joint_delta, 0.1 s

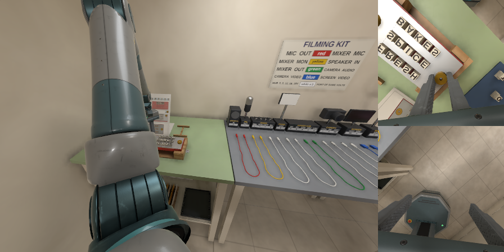R joints 117 29 -91 107 -64 95 -101, 514 -95 257, 0 0 -100, 0 -100 0, 128. L joints 170 39 110 107 -6 33 -148, 209 736 79, 0 0 -100, -98 -20 0, 26. Torso joints 623. Base. Head 60 31. Camera 99 80 532, 43 74 -51, 86 -50 0

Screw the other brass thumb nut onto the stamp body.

L496500500499507501510515
